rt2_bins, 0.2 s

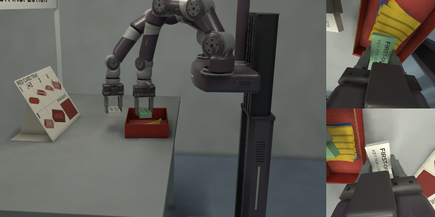R 512 -55 99, 0 0 -100, 95 30 0, 54. L 364 -6 105, 1 0 -100, -96 -26 -1, 54. Base. Camera 241 1696 580, 2 -97 -26, -100 -2 1

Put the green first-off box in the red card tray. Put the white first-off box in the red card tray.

0 123 124 128 128 128 112 115 114 111 128 127 128 115 115 128 128 128
